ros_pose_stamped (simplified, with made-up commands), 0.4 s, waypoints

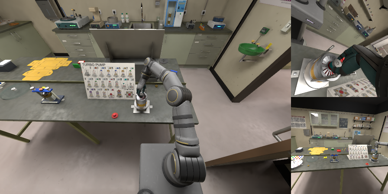R 485 191 165, -4 3 -100, -79 61 5, 15, tips 13 20 104, 13 59 105, 5 37 62. Base. Head 0 50. Camera 17 159 688, 64 0 -77, 0 -100 0
pose: {position: {x: 0.4845, y: 0.1909, z: 0.1654}, orientation: {x: 0.441, y: -0.897, z: -0.023, w: 0.011}}
gripper: {position: 0.0154}
thumb: {thumb_x: 0.0129, thumb_y: 0.0196, thumb_z: 0.1041}
index: {index_x: 0.0130, index_y: 0.0587, index_z: 0.1049}
middle: {middle_x: 0.0054, middle_y: 0.0366, middle_z: 0.0622}
base: {forward: 0.0000, left: 0.0000, turn_left: 0.000}
head: {pan: 0.001, tilt: 0.872}

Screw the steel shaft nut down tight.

pose: {position: {x: 0.4842, y: 0.1912, z: 0.1659}, orientation: {x: 0.204, y: -0.979, z: -0.025, w: 0.005}}
gripper: {position: 0.0000}
thumb: {thumb_x: 0.0139, thumb_y: 0.0340, thumb_z: 0.1002}
index: {index_x: 0.0148, index_y: 0.0440, index_z: 0.1010}
middle: {middle_x: 0.0054, middle_y: 0.0366, middle_z: 0.0592}
base: {forward: 0.0000, left: -0.0001, turn_left: 0.000}
